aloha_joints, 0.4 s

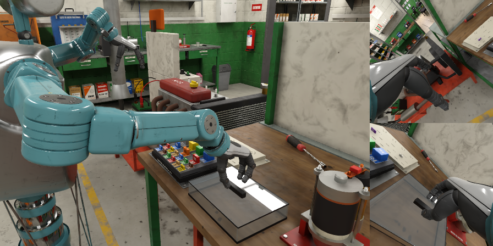R joints 62 92 -67 107 -111 36 -154, 483 -483 83, 10 0 -100, 100 0 10, 33, tips 15 22 124, 24 70 125, 6 71 125. L joints 98 47 -56 128 73 -109 71, 442 187 288, 0 0 -100, -100 0 0, 96, tips 15 12 123, 21 -106 124, 4 -106 125. Torso joints 287. Base. Camera 72 -958 480, 45 82 -36, 87 -49 -2
[1.704, 0.814, -0.969, 2.229, 1.270, -1.899, 1.232, 1.00, 0.015, 0.012, 0.123, 0.021, -0.106, 0.124, 0.004, -0.106, 0.125, 1.078, 1.598, -1.176, 1.860, -1.938, 0.634, -2.686, 0.34, 0.015, 0.022, 0.124, 0.024, 0.070, 0.125, 0.006, 0.071, 0.125, 0.287, 0.000, 0.000, 0.000]

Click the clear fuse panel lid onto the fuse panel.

[1.703, 0.814, -0.969, 2.229, 1.270, -1.899, 1.232, 1.00, 0.015, 0.012, 0.123, 0.021, -0.106, 0.124, 0.004, -0.106, 0.125, 1.050, 1.583, -1.197, 1.838, -1.964, 0.586, -2.679, 0.20, 0.016, 0.034, 0.122, 0.023, 0.061, 0.124, 0.006, 0.063, 0.124, 0.287, 0.000, 0.000, 0.000]
